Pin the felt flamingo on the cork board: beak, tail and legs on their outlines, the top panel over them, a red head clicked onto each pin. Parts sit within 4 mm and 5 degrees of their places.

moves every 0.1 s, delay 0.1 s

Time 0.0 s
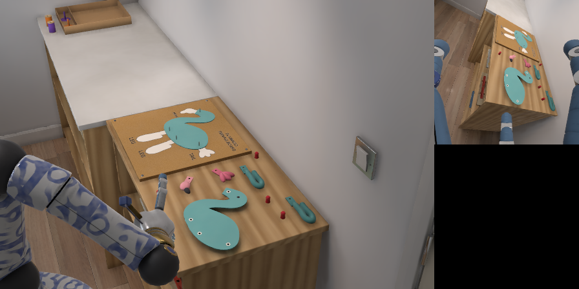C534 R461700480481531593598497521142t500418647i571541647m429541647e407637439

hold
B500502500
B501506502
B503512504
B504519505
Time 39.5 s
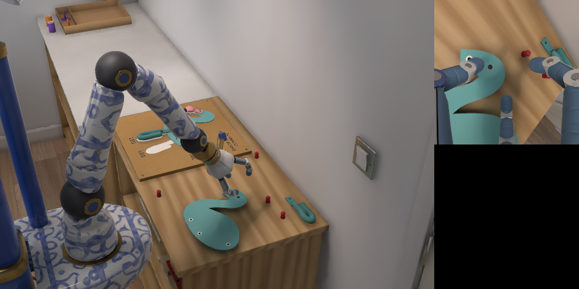C534 R517758583549581532569486429064t500460647i535520647m465520647e442642539

R549503483483483493500
R550504483483483494500
R549505484484482495500
R549506484485482495500
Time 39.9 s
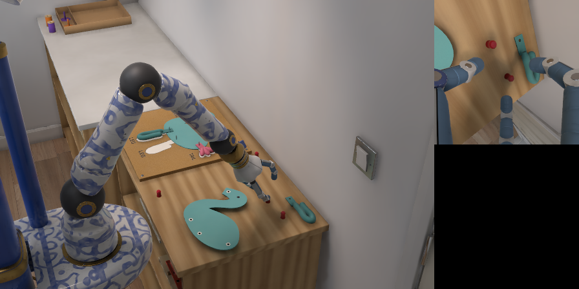C534 R538760576550583524582464455064t500460647i535520647m465520647e456648535

R549509483485482497500e541527470
R547511485483481502500e546537464
R546511486483481508500
R539512489484480514500
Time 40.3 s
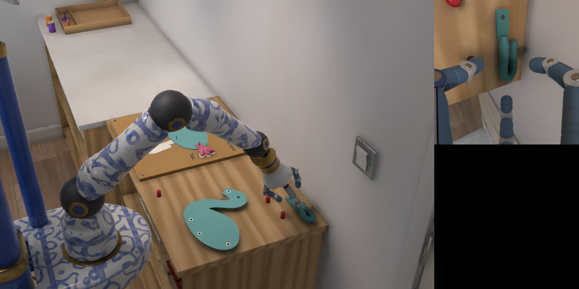C534 R558764570544588516589457488064t500460647i535520647m465520647e474660522

R530512492485480518500
R520511495489484516500
R511508497493490512500
R505503499497495506500
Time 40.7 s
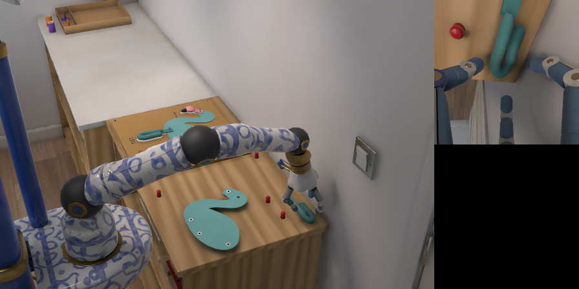C534 R569769566520598507596479517064t500460647i535520647m465520647e490682519

hold
hold
hold
R500500500
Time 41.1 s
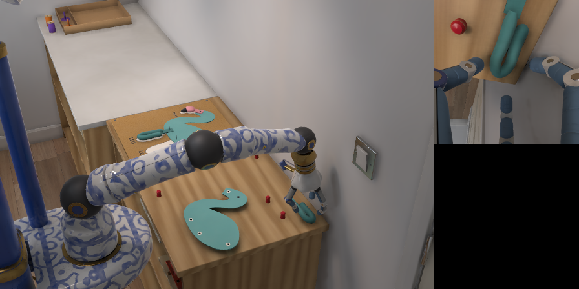C534 R570770566517598506596482520064t500460647i535520647m465520647e493686521

R500501500
R500505500
R500511501
R501514501
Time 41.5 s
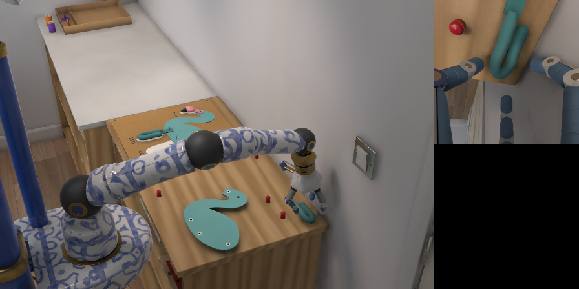C534 R570771566517598506596482520064t500460647i535520647m465520647e493687521

R501514501
R501512500
R500511500
R500507500
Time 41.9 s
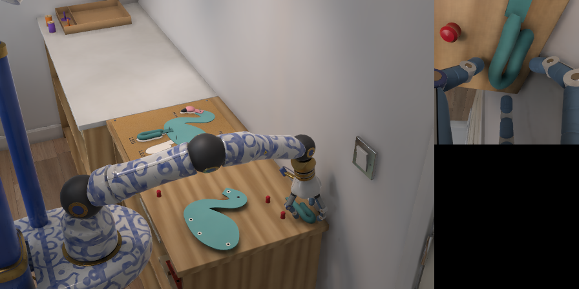C534 R570777566517598506596482520064t500460647i535520647m465520647e494690522

R500505500
R499503499499500502500
R497502499498500505500
R495503498497500508500
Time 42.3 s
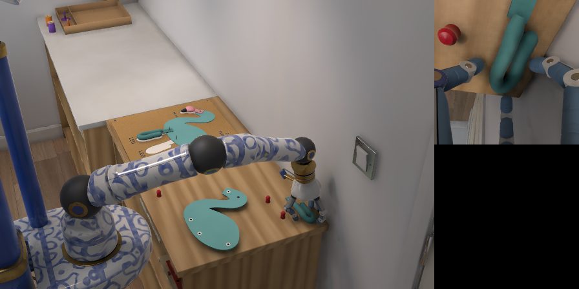C534 R570779566515599505597484520064t500460647i535520647m465520647e494691522

R493503498496500509500t500502500i497498500m502499500
R494504498496500508500t500508500i492495500m507496500
R495504499497500507500t500512500i489494500m510494500
Rt500512500i489494500m510494500
